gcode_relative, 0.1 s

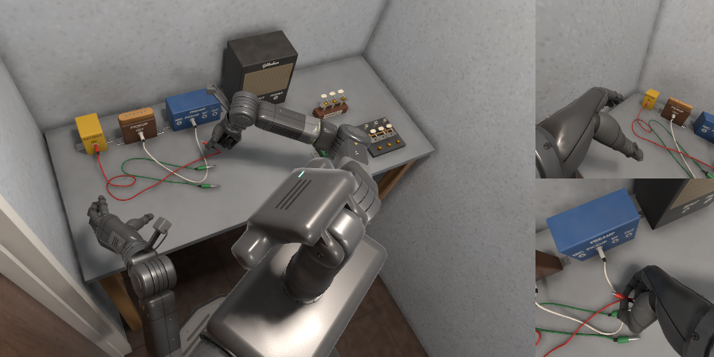R 444 -308 873, 20 62 -76, 22 -78 -58, 0, tips 18 36 105, 19 55 107, 6 46 63, -10 43 56, -22 42 51. L 423 14 977, 48 -63 -60, -87 -44 -23, 96, tips 15 12 123, 21 -106 124, 4 -106 125, -13 -107 122, -28 -104 102. Base. Camera 13 231 1854, 20 -50 -85, -79 -59 16

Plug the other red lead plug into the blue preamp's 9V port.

T1 G91 G1 X5.6 Y-8.6 Z-2.1 A-0.8 B0.9 C-6.6 S0.0
